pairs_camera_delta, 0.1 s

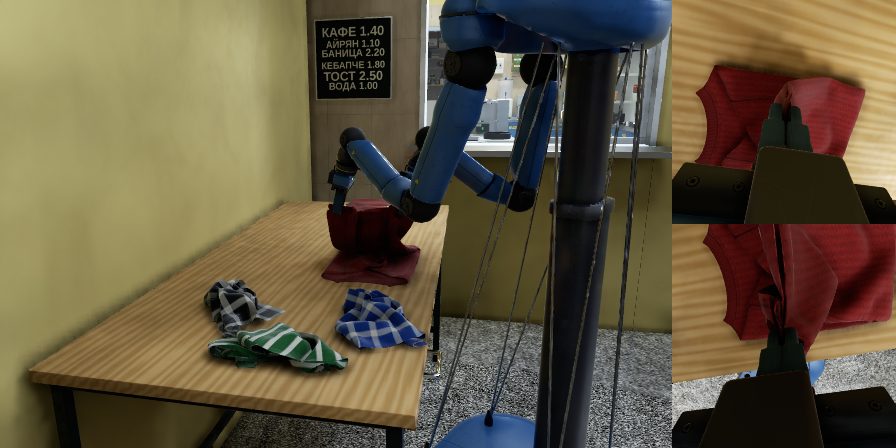R 203 -39 1629, -28 91 30, 24 -24 94, 4. L 5 -47 1675, -19 88 42, 25 -37 89, 6. Base. Camera 1359, -2 -97 -25

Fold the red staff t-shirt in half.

R: position x=+1 y=-1 z=+3 grip=-1 | L: position x=+1 y=-1 z=+3 rotation rx=+0.1 ry=+0.0 rz=+0.0 grip=-3 | base forward=-1 left=+1 turn_left=+0.0
